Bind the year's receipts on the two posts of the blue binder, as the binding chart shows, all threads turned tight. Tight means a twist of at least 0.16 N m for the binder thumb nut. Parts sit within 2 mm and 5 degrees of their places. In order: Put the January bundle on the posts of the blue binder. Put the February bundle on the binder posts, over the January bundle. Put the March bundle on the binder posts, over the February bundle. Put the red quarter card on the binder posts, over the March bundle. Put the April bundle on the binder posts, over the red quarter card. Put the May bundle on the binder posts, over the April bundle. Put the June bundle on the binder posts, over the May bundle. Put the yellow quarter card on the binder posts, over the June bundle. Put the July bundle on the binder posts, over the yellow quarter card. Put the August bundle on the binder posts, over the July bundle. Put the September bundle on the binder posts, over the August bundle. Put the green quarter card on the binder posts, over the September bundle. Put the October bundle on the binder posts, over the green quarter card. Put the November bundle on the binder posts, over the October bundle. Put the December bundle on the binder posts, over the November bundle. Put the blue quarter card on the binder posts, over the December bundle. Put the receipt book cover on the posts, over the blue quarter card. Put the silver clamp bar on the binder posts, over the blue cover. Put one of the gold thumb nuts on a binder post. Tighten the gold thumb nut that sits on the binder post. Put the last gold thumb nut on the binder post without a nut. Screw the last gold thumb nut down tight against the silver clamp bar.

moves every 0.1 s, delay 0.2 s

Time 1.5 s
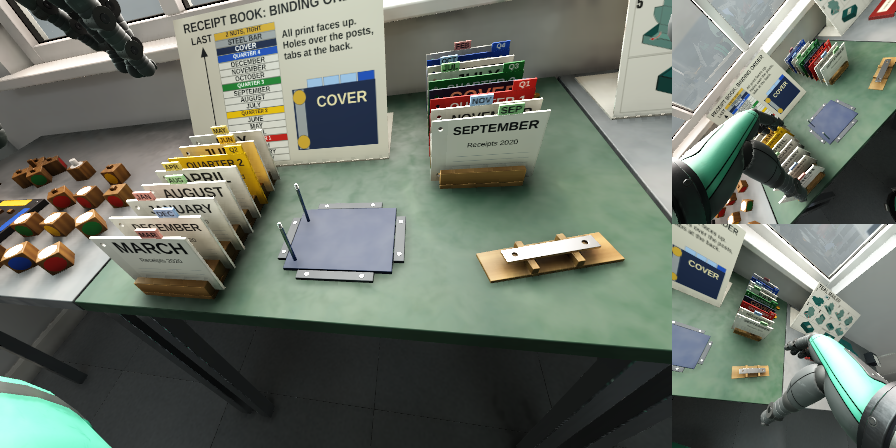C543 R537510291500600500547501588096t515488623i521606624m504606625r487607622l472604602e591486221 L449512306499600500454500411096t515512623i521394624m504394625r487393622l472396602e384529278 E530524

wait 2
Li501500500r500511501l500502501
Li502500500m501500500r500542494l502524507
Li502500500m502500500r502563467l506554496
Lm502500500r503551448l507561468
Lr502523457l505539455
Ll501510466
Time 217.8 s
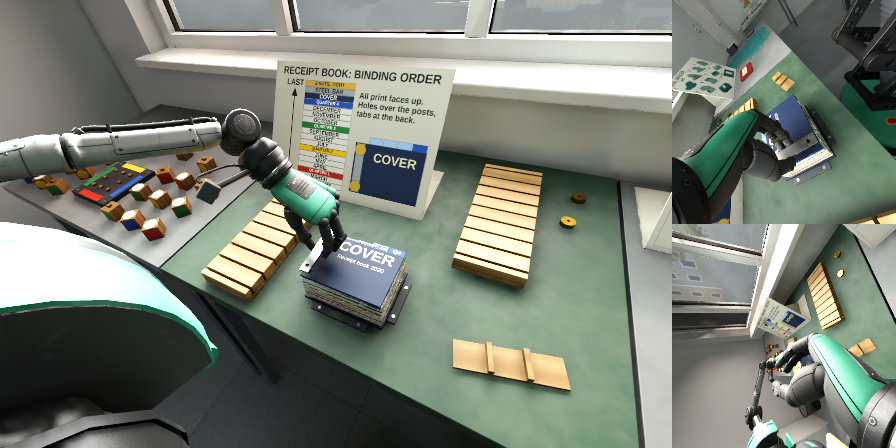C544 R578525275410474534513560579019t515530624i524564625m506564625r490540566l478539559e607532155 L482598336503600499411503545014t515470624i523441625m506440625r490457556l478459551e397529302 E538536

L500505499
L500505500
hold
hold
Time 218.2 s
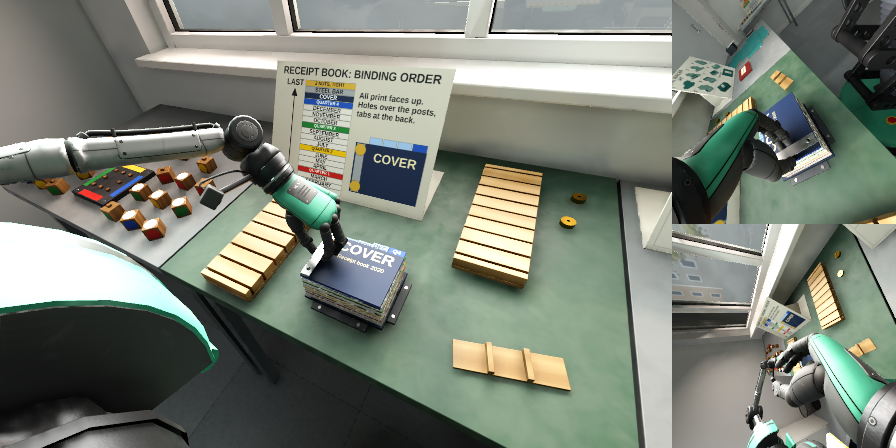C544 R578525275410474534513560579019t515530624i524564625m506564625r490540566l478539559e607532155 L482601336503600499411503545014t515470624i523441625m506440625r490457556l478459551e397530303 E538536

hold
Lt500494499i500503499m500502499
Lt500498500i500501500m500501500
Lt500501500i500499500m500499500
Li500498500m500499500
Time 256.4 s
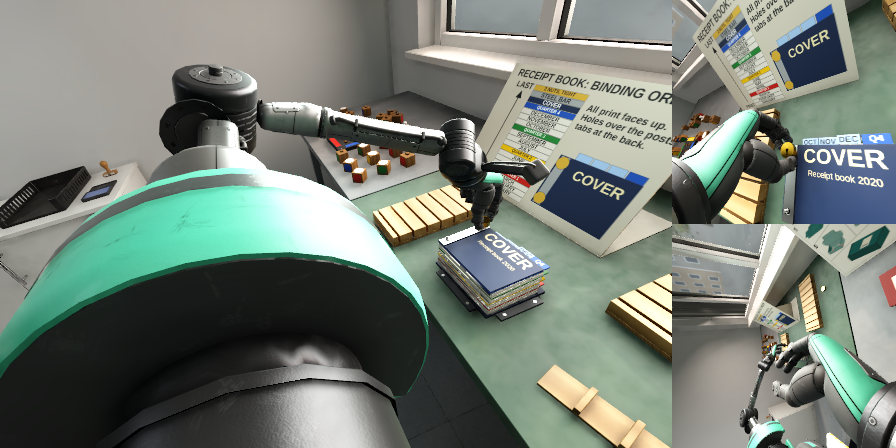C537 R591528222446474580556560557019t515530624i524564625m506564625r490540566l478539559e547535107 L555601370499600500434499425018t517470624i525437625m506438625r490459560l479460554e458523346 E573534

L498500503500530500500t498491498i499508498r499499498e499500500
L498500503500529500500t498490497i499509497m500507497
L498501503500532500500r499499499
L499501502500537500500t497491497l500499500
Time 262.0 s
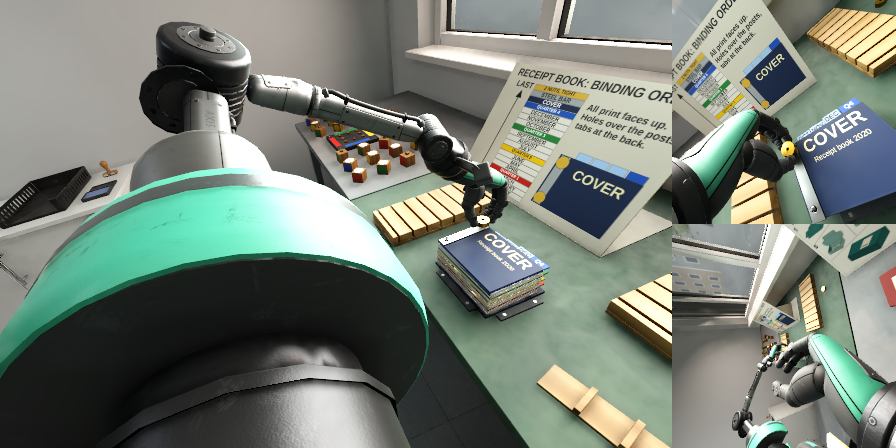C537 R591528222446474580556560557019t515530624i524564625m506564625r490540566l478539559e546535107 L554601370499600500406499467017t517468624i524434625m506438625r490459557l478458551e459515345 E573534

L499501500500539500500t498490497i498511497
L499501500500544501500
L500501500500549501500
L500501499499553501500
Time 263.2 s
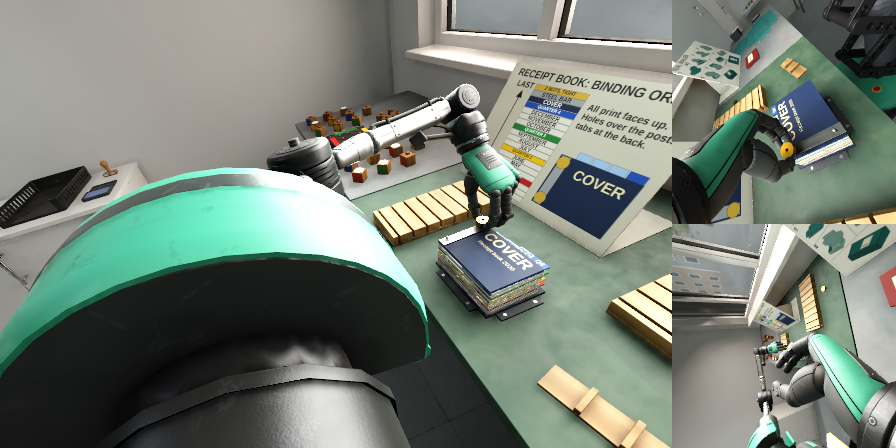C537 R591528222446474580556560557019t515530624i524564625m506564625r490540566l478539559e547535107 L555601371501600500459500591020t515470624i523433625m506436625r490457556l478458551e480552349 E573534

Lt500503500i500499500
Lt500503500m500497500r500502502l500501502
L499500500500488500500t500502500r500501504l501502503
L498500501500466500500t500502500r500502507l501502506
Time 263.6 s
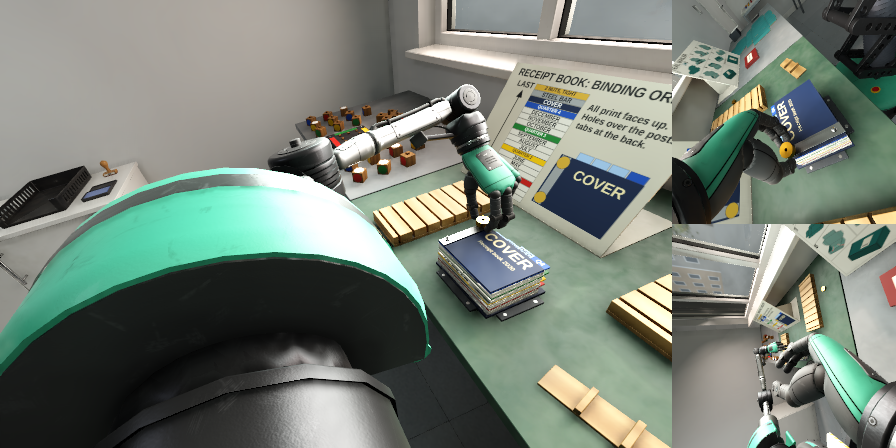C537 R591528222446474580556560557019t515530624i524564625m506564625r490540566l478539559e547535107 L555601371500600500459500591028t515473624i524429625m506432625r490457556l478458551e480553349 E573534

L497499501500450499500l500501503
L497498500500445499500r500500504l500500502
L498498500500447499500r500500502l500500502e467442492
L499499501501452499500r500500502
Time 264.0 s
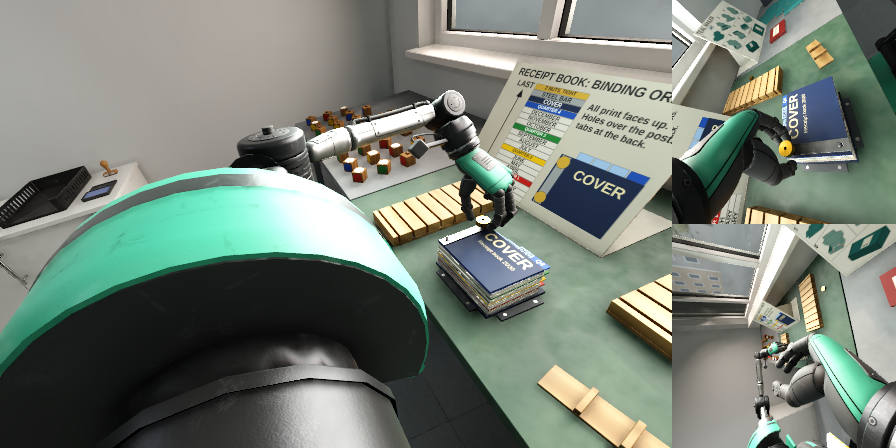C537 R591528222446474580556560557019t515530624i524564625m506564625r490540566l478539559e547535107 L554602371499600501425499567030t515475624i524430625m506431625r490459562l478460556e467543349 E573534

L499499501501457498500
L499500500500465498500l501500501
L499498500500473499500r500501501
L499498501500478499500
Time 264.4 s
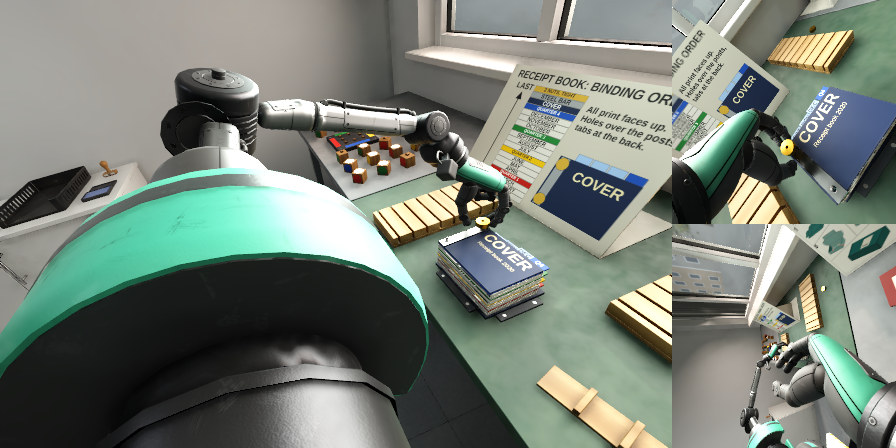C537 R592528222446474580556560557019t515530624i524564625m506564625r490540566l478539559e547535107 L554602371499600500400499502031t515475624i524429626m506430625r490459565l478460558e458523346 E573534

L499497501500479499500l500500501e523460490
L500498500500479500500e527461489
L501500497499477500500i500502500e512486496
L501500497499472500500e493513505
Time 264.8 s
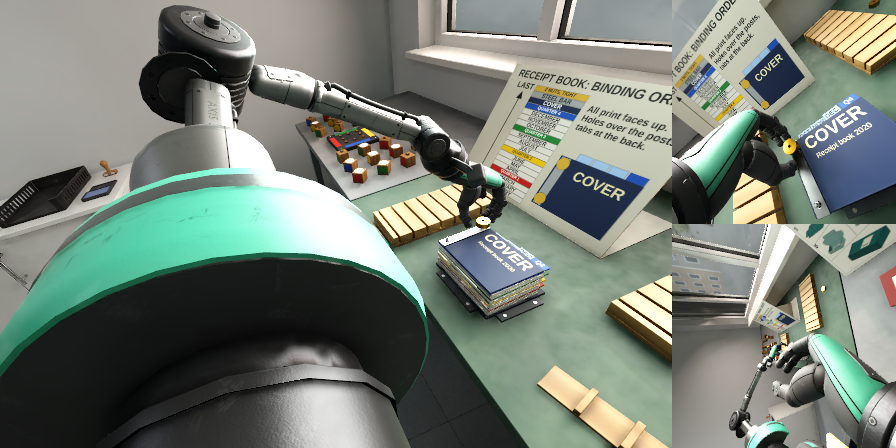C537 R592528222446474580556560557019t515530624i524564625m506564625r490540566l478539559e547535107 L554602371500600500405500470031t515476624i524430626m506430625r490460566l479460559e463508343 E573534

L501500500500468499500i500501500
L501499501501465499500
L501500500501459500500i500499500e509524511
L501500499500455501500e517528512
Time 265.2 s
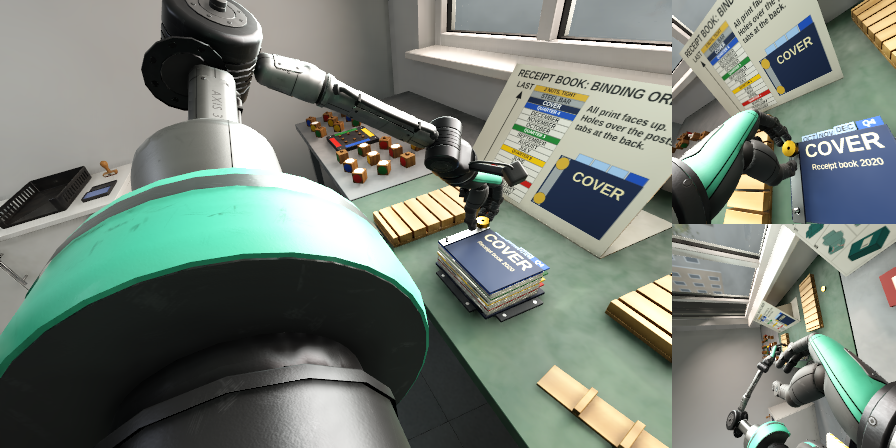C537 R591528222446474580556560557019t515530624i524564625m506564625r490540566l478539559e547535107 L554602370499600499426499433030t515476624i524431626m506430625r490460566l478460559e464509344 E573534

L500500501500456501500e523525511
L498500502500460500500e532502504
L498498502500464500500i500503500m500502500
L500499499500477500500t500501500i500506500m500505500
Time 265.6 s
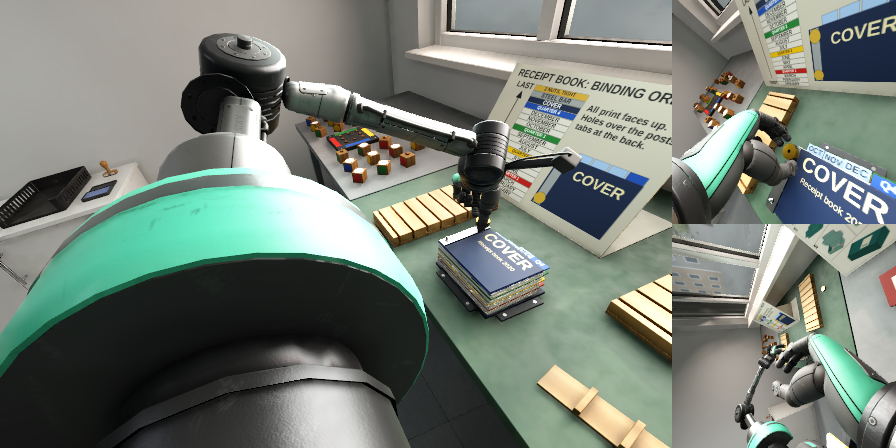C537 R591528222446474580556560557019t515530624i524564625m506564625r490540566l478539559e547535107 L555602370500600500478500403030t515476624i524430626m506430625r490460566l478460559e470520348 E573534

L501499499500492500500i500506500m500505500
Lt501498500i500502500m500501500
Lt502485497i499506498m500505498r500500499l501500499
Lt503469490i498513495m500512494r500500497l501500498
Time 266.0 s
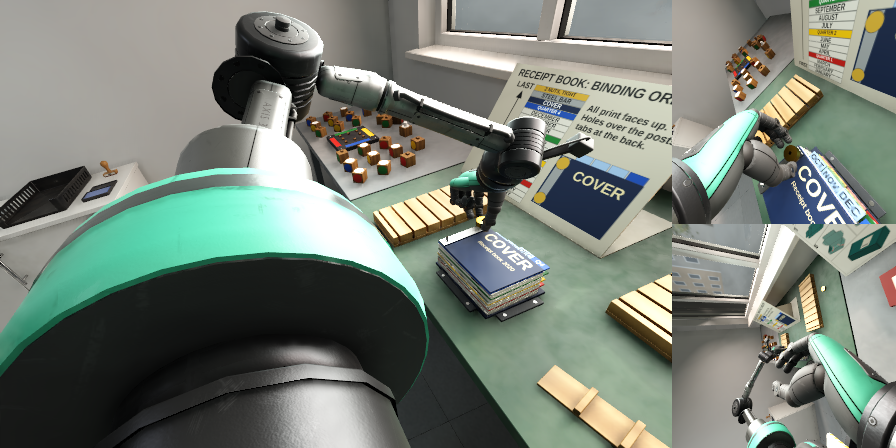C537 R591528222446474580556560557019t515530624i524564625m506564625r490540566l478539559e547535107 L555602370500600500512500401029t514477624i524434626m506434626r490460566l478460559e480516348 E573534

Lt505456480i497520491m499519490l501500497
L500500502500501500500t506459481m499513493r500500497
L500500502500514500500t508463483i497520492m500508497r500500497l500500498
L501501500500531500500t510475489i498518494m500503501l500500498e468513502
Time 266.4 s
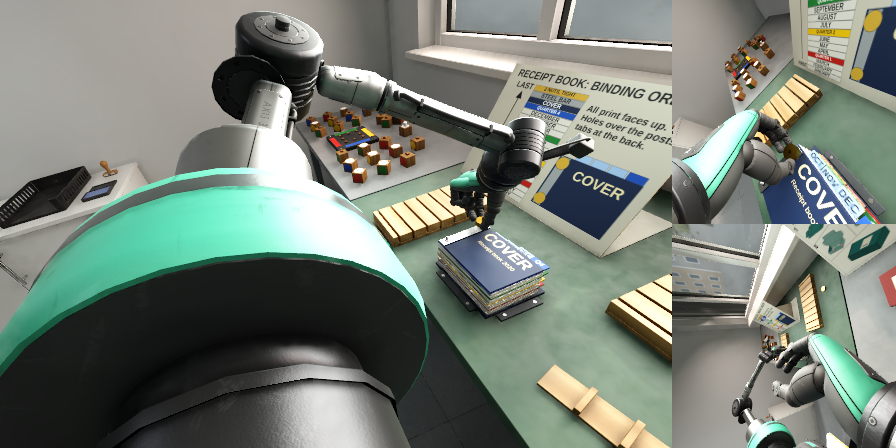C537 R591528222446474580556560557019t515530624i524564625m506564625r490540566l478539559e547535107 L555602370500600500511500401014t512470623i523439624m505445620r490460563l479460557e480516348 E573534

L502503497499541500500t509483494i498514496m500503501r500500497l500500498e468499497
L501504496499547500500t507490497i498512497m500501502r500499497l501499498
L500504496500548500500t507499501i498508498m501498502l501499498
L499504495500543500500t506503502i499508498m501497502r500499497l500499498
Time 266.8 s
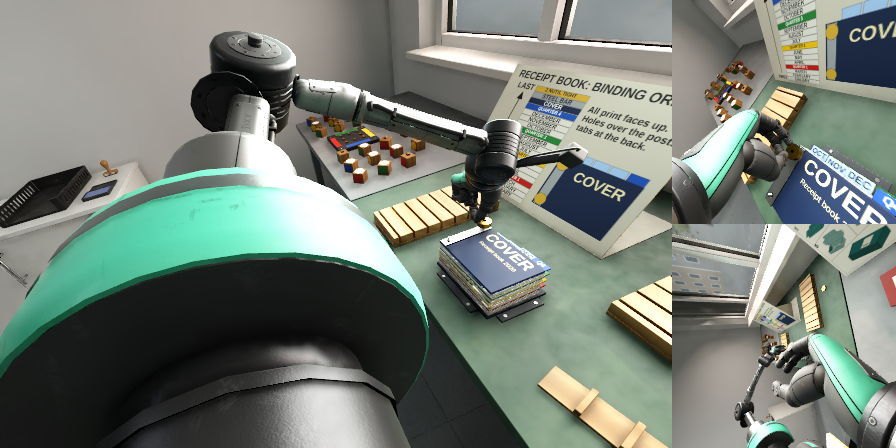C537 R592528222446475580556560557019t515530624i524564625m506564625r490540566l478539559e547535107 L555601370500600500475500403000t509458620i524440625m505448620r490460560l479460555e471518347 E573534

L498504496499537500500t505505502i499507498m501496502r500499498l500500498
L497505496498534500500t503507503i499507498m500497502l500499499
L497504497499530500500t503509503i500507498m500497501r500499501l500500501e510483493
L498504498500525500500t504508503m500498501r500499502l500500502e497504501
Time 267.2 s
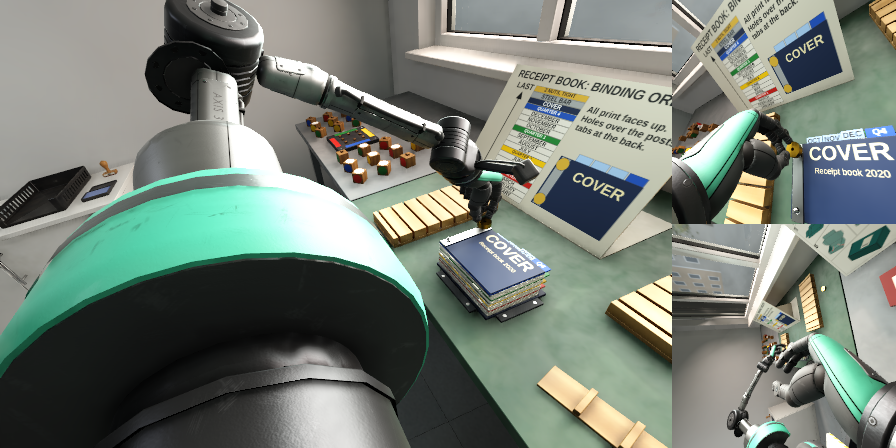C537 R592529222446474580556560557019t515530624i524564625m506564625r490540566l478539559e547535107 L555601371499600501423500436003t511458620i524436626m506444623r490459557l479459552e465508343 E573534

L498505497500522500500t503509503i500507499m500498501r500500503l500501503e479529509
L497506496499522500500r500501503l501501503
L497507495498522501500t502509503r500501503
L498507494499526502500m500499500r500500503l501501502
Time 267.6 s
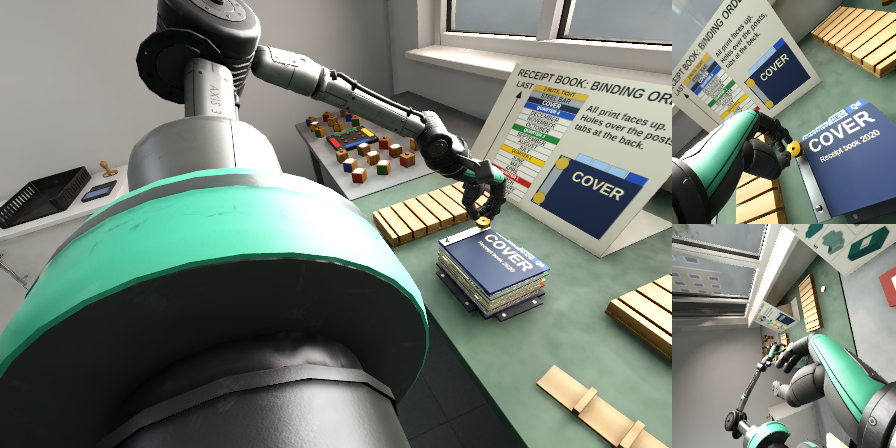C537 R591528222446474580556560557019t515530624i524564625m506564625r490540566l478539559e546535107 L555600371500600502405500468006t513459621i524435626m506441625r490458559l478459554e463508343 E573534

L499506496500534502500i499508498
L499505497499540501500i499507498r500500502l500500502
L499504497499546501500i499508498
L499504498499552501500l500500501
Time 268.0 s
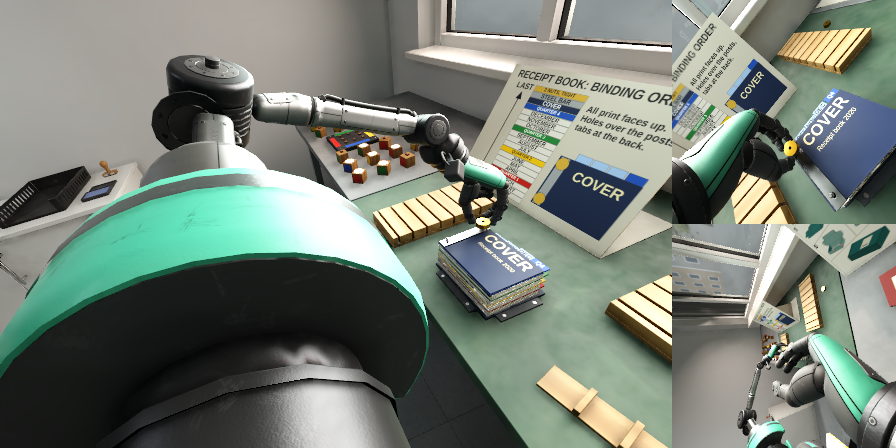C537 R592529222446474580556560557019t515530624i524564625m506564625r490540566l478539559e547535107 L555601371500600501400500499017t514468624i525433627m506440625r490459562l479460556e458524346 E573534

L499504498499555501500r500500501
L499503499499555501500i499506499
L499502499500541502500i500502500m500501500
L498502499500520502500i500499500m500501500r500500499
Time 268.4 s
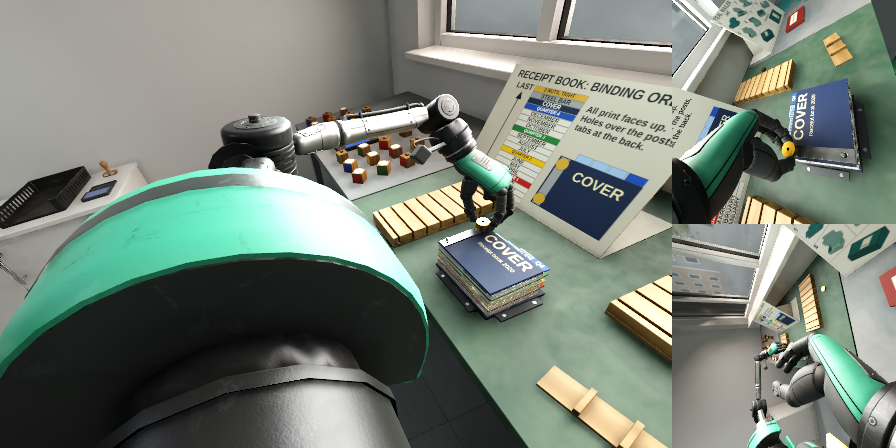C537 R592529222446474580556560557019t515530624i524564625m506564625r490540566l478539559e547535107 L555601371501600501429500570018t515469624i524434627m506438625r490459564l479461558e468545350 E573534

L498501500500507501500t500501500i500498500m500499500
L498501500i500497500m500498500
Lt500503500i500497500m500498500
Lt500504500i500496500m500496500
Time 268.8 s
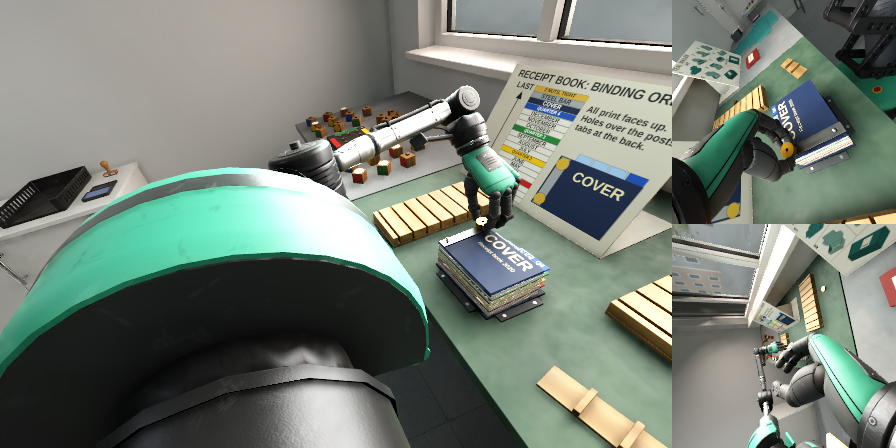C537 R592528222446474580556560557019t515530624i524564625m506564625r490540566l478539559e547535107 L555602371501600500459500591020t515470624i525433627m506437626r490459564l479461558e480553349 E573534

Lt500505500i499496499m500494499r500500501l500500501
Li499498499m501494499r500500502
Li500500499m501497500
L500500500500499500500i500501499l500500501
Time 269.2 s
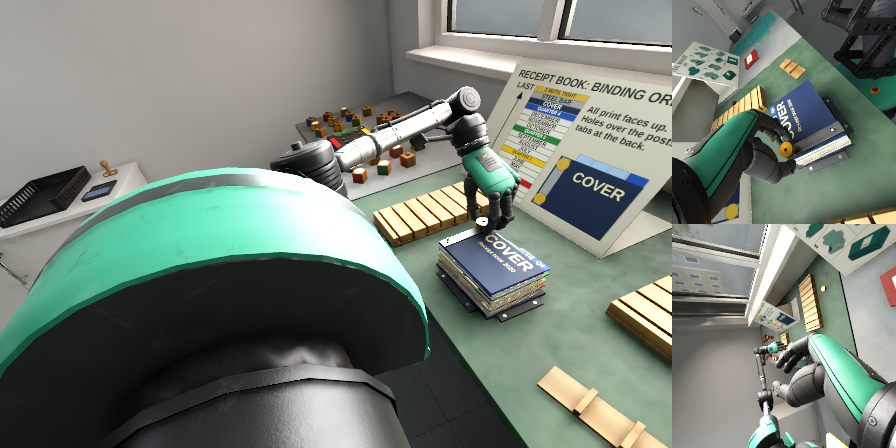C537 R592528222446474580556560557019t515530624i524564625m506564625r490540566l478539559e547535107 L555602371500600500459500591027t514473624i524430627m506434626r490459563l479461558e481554349 E573534

L499500500500483500500i500501499m500501500
L498500500501461500500i500501500
L497499500501448499500
L497498499500445499500e456436495
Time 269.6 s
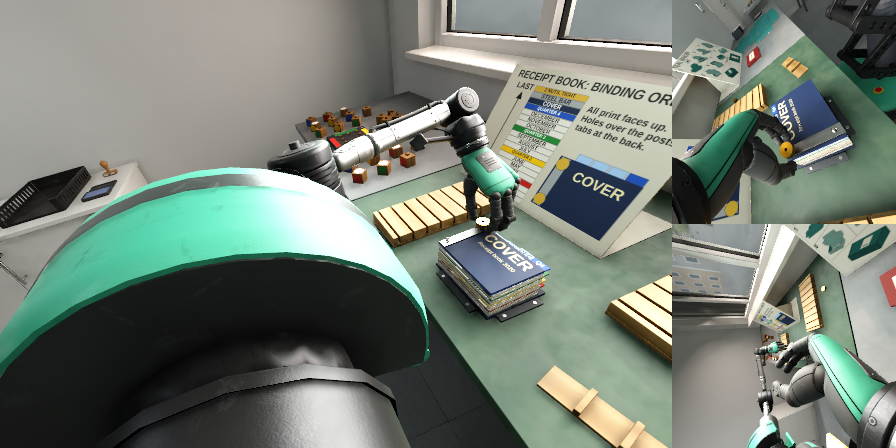C537 R592528222446474580556560557019t515530624i524564625m506564625r490540566l478539559e547535107 L555602371500600500457500590032t514476624i524429625m507429625r490459565l479461559e478552349 E573534

L498499499500449499500r500501501
L499499501500454498500
L499499501500459498500
L499499500500468499500i499501499
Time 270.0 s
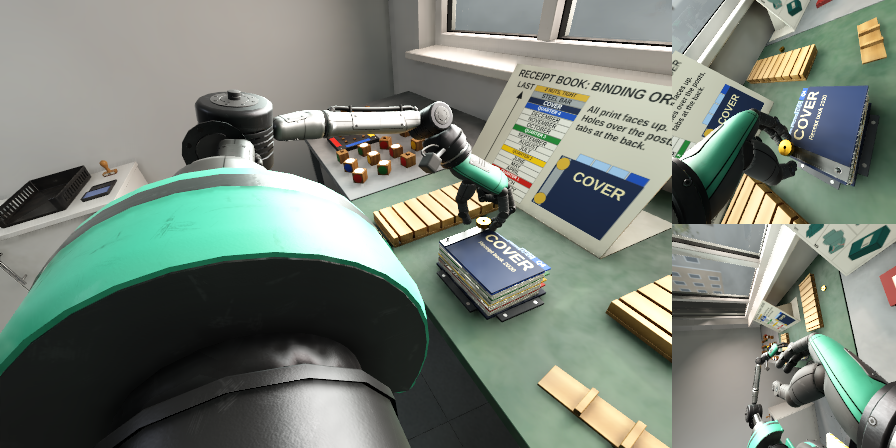C537 R591528222446474580556560557019t515530624i524564625m506564625r490540566l478539559e547535107 L554602370498600501405498531032t514476624i524429626m506430625r490460566l478461559e460530348 E573534

L500498499500478499500i499502499
L500498500500483499500
L499498501500484499500
L499498501501484499500i500503500
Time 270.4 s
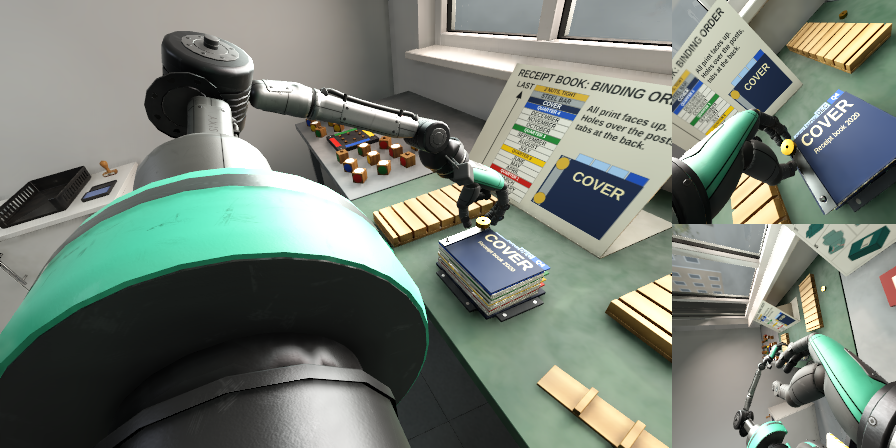C537 R591528222446474580556560557019t515530624i524564625m506564625r490540566l478539559e547535107 L554602370499600500401499483032t514476624i524429625m506430625r490460566l478461560e460515345 E573534

L499498500500485500500
L500500497499485500500e526474490
L500501497499478500500
L501501498499469500500e483524511
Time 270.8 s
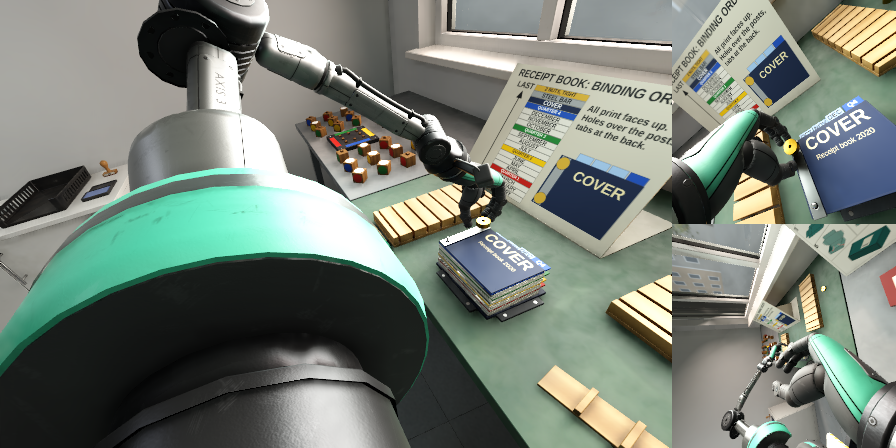C537 R591528222446474580556560557019t515530624i524564625m506564625r490540566l478539559e547535107 L554602370500600501407500464031t514476624i524430625m506430625r490460566l478461560e469501340 E573534

L502500500500463499500
L502499500501456500500e502528513
L502499500501449500500e516529514
L501499501500445500500i500499500e531520511
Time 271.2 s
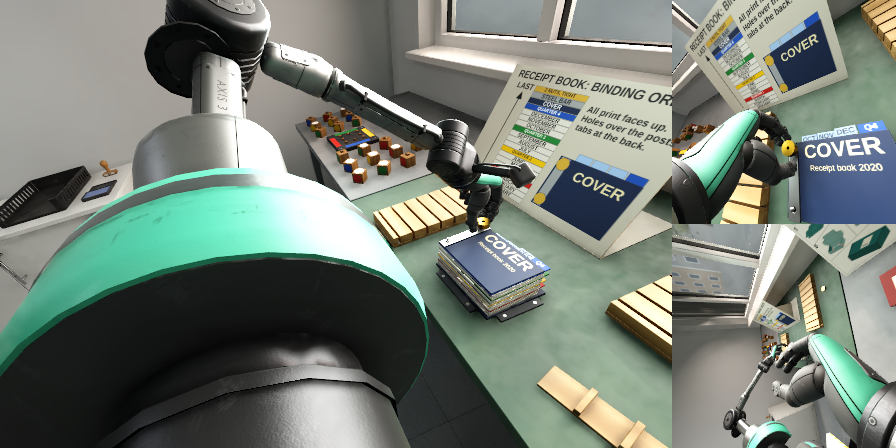C537 R592528222446474580556560557019t515530624i524564625m506564625r490540566l478539559e547535107 L555602369500600499431499428031t514476624i524431625m506430625r490460566l478461560e467506343 E573534

L500499503500446500500t501499500i500501500m500501500e544504504
L500500500500463500500t501495500i500504500m500505500
Lt501499500
Li500504500m500505500
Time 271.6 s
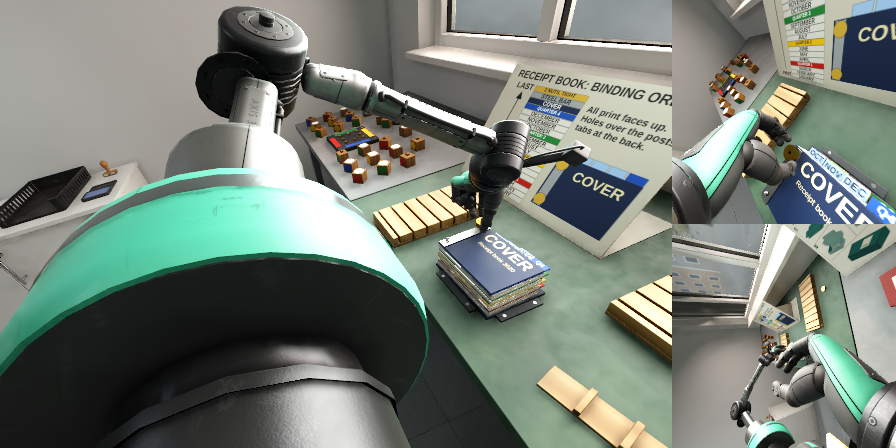C537 R592528222446475580556560557019t515530624i524564625m506564625r490540566l478539559e547535107 L555602370500600500500500400031t514476624i524432625m506430625r490460566l478461560e479514347 E573534

Lt501493498m500502499r500500499
Lt502478494i499508498m499507497r500500498l500500498
Lt504465487i498514495m499513494r500500497l501500497
Lt505462483i498517493m499514493r500500497
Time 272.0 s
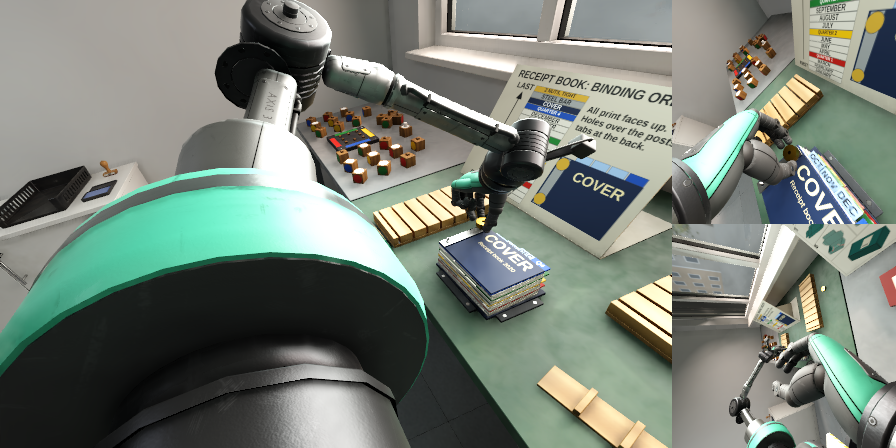C537 R592528222446474580556560557019t515530624i524564625m506564625r490540566l478539559e547535107 L555602370500600500513500401025t515476625i524436625m506436625r490460566l478461560e483513347 E573534

Lt505464485i497518493m500511496r500500497l501499497
L499500501500514501500t504469488i497516494m500509497r500500497
L499500500500533501500t503473490i497513496m500507498r500500497l500500498
L500501498499545500500t503479493i498510497m500504499r500500497l500500498e456509500
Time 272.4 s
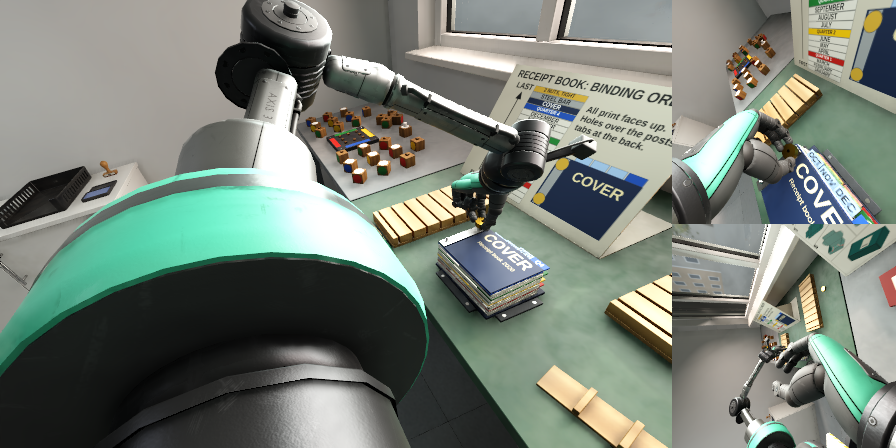C537 R592529222446474580556560557019t515530624i524564625m506564625r490540566l478539559e547535107 L555602369500600500513500401016t515470624i524438625m505441623r491460563l479460556e483513347 E573534

L499502498499549500500t502486496i499507498m500501500r500500497l500500498e465492493
L498502498500548500500t501491498i499506498m501500500l500499498
L498501498500543500500t500494499i499505499m501499500r499499498l500499498
L497502499499538500500t500496499i499505499
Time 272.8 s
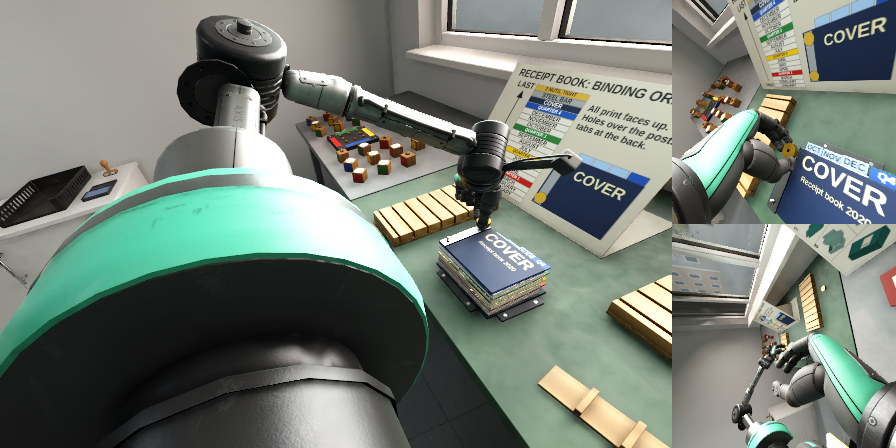C537 R591528222446475580556560557019t515530624i524564625m506564625r490540566l478539559e547535107 L555601369500600500457500410017t515470624i524436626m506440624r491460559l479460553e469514346 E573534

L497501499499535500500t500495499r499498499
L497501500500529500500i498509497m500502499e512480492
L498501501500522500500t500493498i498512497m500505499
L498502501500519500500t500492497i498512496m500505498r500498499
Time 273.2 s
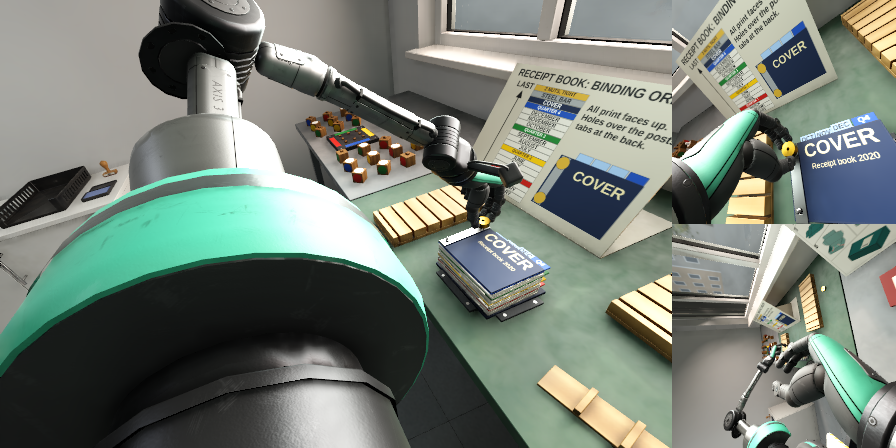C537 R591528222446474580556560557019t515530624i524564625m506564625r490540566l478539559e547535107 L555601369499600500418499443019t515469624i524433626m506437624r490460557l478459552e467503341 E573534

L498502500500519500500t500491497i498513496m500505498l500499499
L498503498499520500500
L498503498499521501500t500488497i497515496m500506498
L498503498500528502500t500486495i497516495m500507497
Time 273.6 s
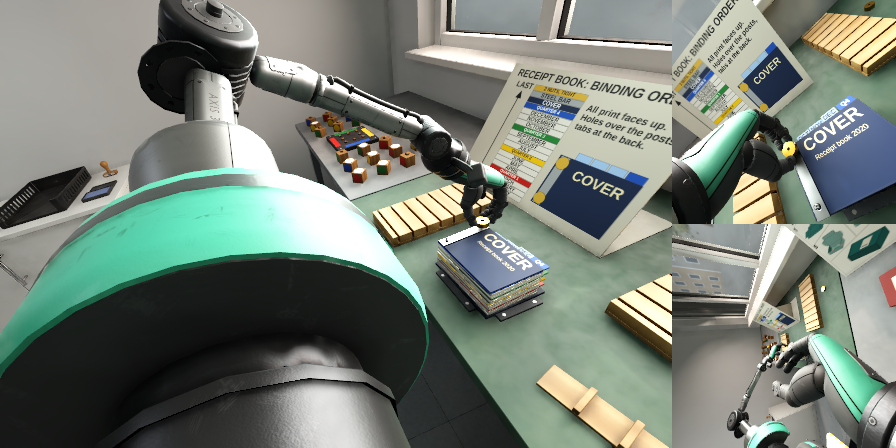C537 R591528222446474580556560557019t515530624i524564625m506564625r490540566l478539559e546535107 L555601370500600501403500476017t516468624i524434626m506438624r490457556l478459551e461511344 E573534

L498503498500537501500t500485495m500508497
L498504498499544501500t500486495
L499504498499550501500t500487496m500508497
L499504498499555501500
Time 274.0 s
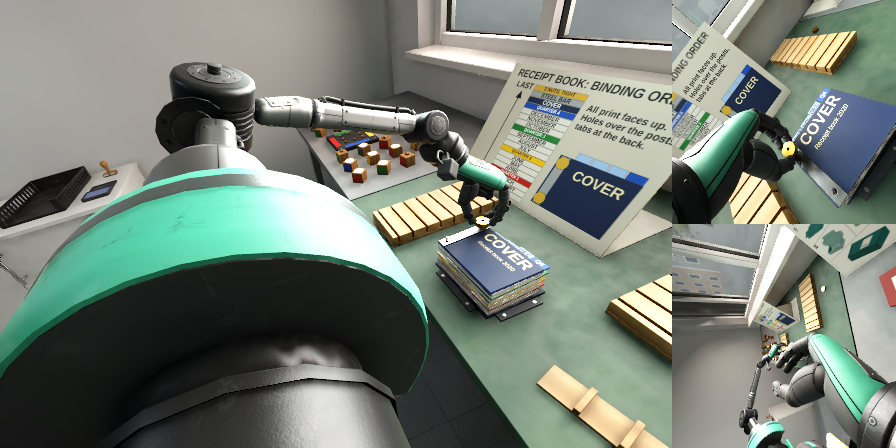C537 R591528222446474580556560557019t515530624i524564625m506564625r490540566l478539559e546535107 L555601371500600501400500508017t516468624i524434626m506438624r490457556l478458551e458526347 E573534

L499503499499557502500
L500503499499549502500t502491498i499508498m500505499
L499503499500528502500t501498500i500501500m500501500
L498502500500511501500t501500500i500498500m500499500
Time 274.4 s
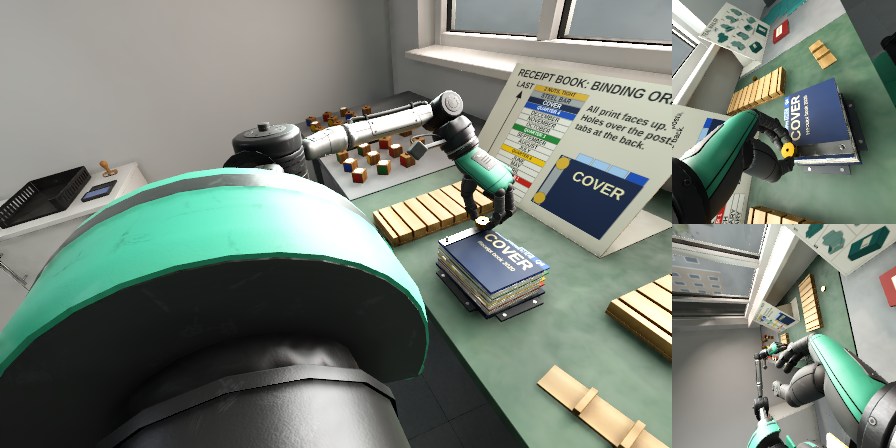C537 R591528222446474580556560557019t515530624i524564625m506564625r490540566l478539559e547535107 L555601371501600501439500579017t513468624i524435625m506438624r490457556l478458551e472548350 E573534

L498503500500503501500t501501500i500498500m500498500
Li500497500m500497500
Lt501502499i500497500m500497500
Lt500503500i500497500m500496500
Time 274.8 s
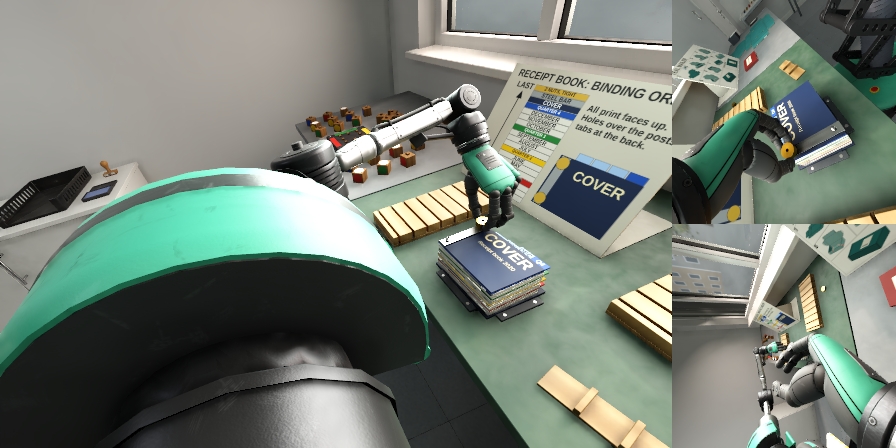C537 R591528222446474580556560557019t515530624i524564625m506564625r490540566l478539559e547535107 L555601371501600500461500592020t514470624i524434625m505437624r490457556l478458551e481554349 E573534

hold
hold
L500499500t500502500r500501502l500501501e499495501
Lm501499501r500502506l501502505e499492502
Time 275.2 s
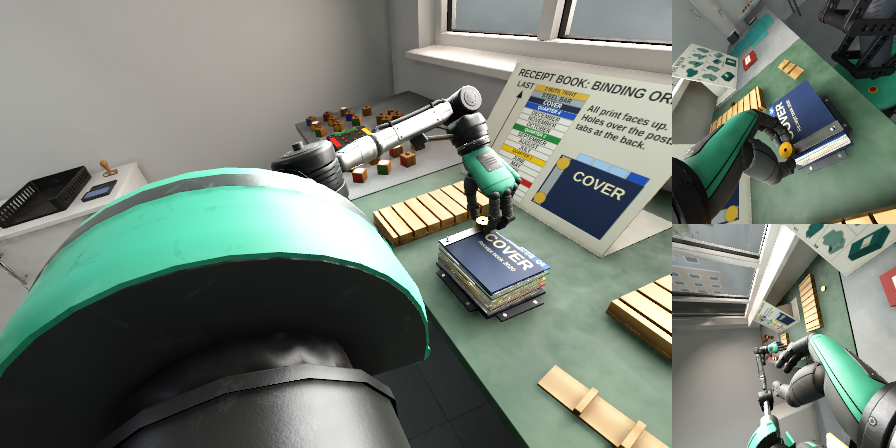C537 R591528222446474580556560557019t515530624i524564625m506564625r490540566l478539559e547535107 L555602371500600500461500592027t514473624i524430626m505433624r490457556l478458551e481554349 E573534

L500499500500498500500t501502500r500501504l500502504
L498500500500479500500m501499501r500503504l501502506
L497501500500458499500m500499501r500502504
L496499500501447499500l501501504
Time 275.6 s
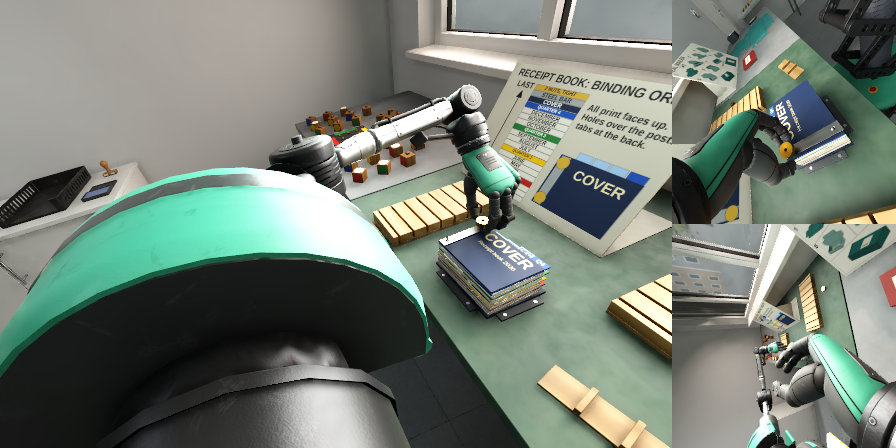C537 R591528222446474580556560557019t515530624i524564625m506564625r490540566l478539559e547535107 L555602371500600500460500592029t514475624i524430626m506431625r490459560l478460554e480551349 E573534

L497498499500445499500t500501500
L499499498500449499500r500499502l500500501e468455491
L499500498500455499500
L499499499500460498500m500501499
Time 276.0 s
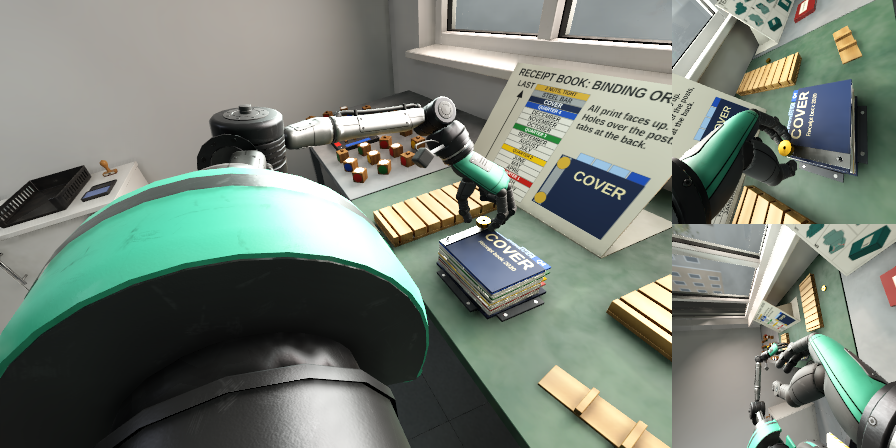C537 R591528222446474580556560557019t515530624i524564625m506564625r490540566l478539559e547535107 L554602370499600501411499546031t515476624i524430626m506430626r490461564l479461559e462535349 E573534

L499500499500465499500
L501498499500469499500i499501500e503473495
L501499498500472499500
L501500497500471500500e499497499
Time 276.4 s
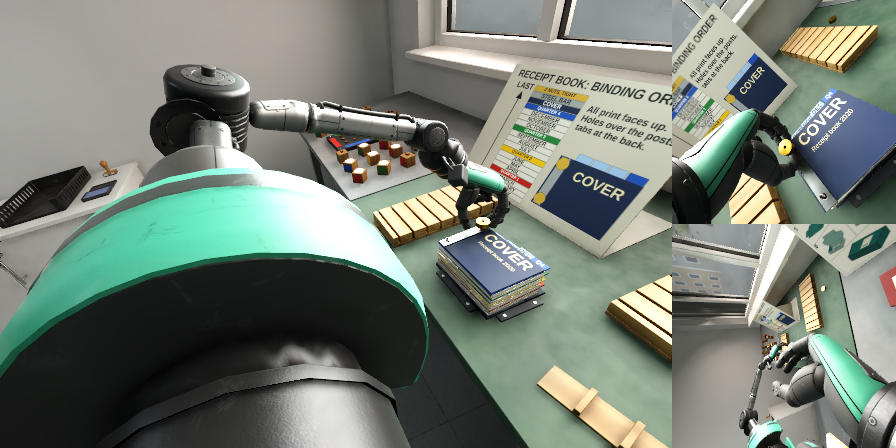C537 R592528222446474580556560557019t515530624i524564625m506564625r490540566l478539559e547535107 L554602370499600500400499493032t515476624i524430626m506430625r490460566l479461559e456522345 E573534

L501500497500466500500e496519503
L502499499500462500500m500501500
L503499500500457500500
L503499499501451500500
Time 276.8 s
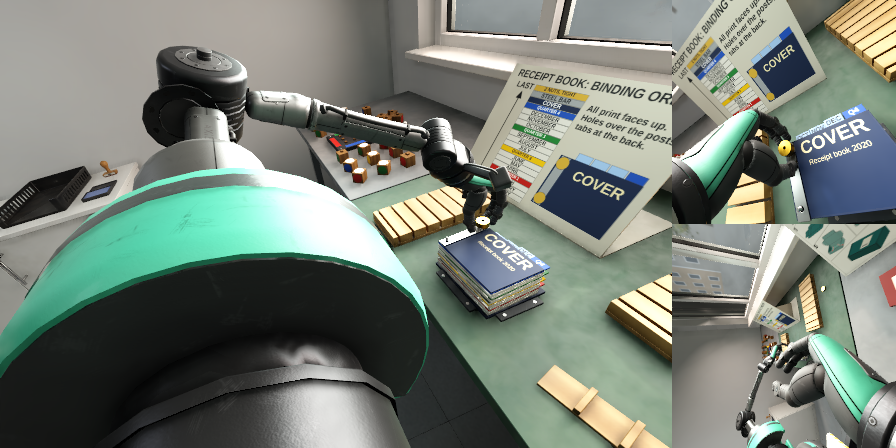C537 R591528222446474580556560557019t515530624i524564625m506564625r490540566l478539559e547535107 L554602369499600500416499446032t515476624i524430626m506429625r490460566l479461559e456520345 E573534

L504500499501446500500
L503500499500444501500e540567506
L502500499500455501500t500496500i500506500m500499500
L502500498500477502500
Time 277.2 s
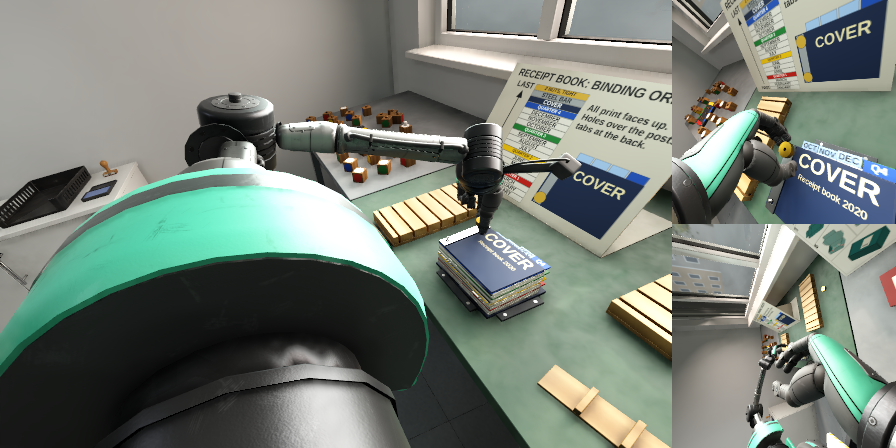C537 R591528222446474580556560557019t515530624i524564625m506564625r490540566l478539559e547535107 L555601369501600500471500404031t515476624i523430626m506430625r490460566l479461559e463537349 E573534

L500501498500494502500i500506499
Lt500497500i500501499
Lt500497500
Lt500499500
